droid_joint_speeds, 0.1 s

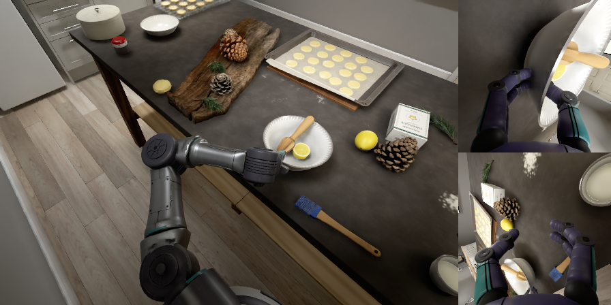R joints 146 35 58 94 106 59 26, 426 -130 171, 66 14 -74, -63 -43 -64, 34, tips 0 -23 96, 8 22 97, -8 22 97. L joints 98 62 103 128 63 91 71, 375 211 64, 69 11 -72, 71 10 70, 1, tips 0 4 95, 8 -8 97, -8 -8 97. Torso joints 203. Camera 33 54 555, 43 44 -79, 71 -70 0

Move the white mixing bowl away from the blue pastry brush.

[0.00, 0.01, 0.00, 0.01, 0.00, 0.00, 0.00, 0.60, 0.000, 0.000, 0.000, 0.000, 0.000, 0.000, 0.000, 0.000, 0.000, 0.05, 0.19, -0.02, -0.64, 0.07, -0.31, -0.64, 1.00, 0.000, 0.000, 0.000, 0.000, 0.000, 0.000, 0.000, 0.000, 0.000, 0.000]
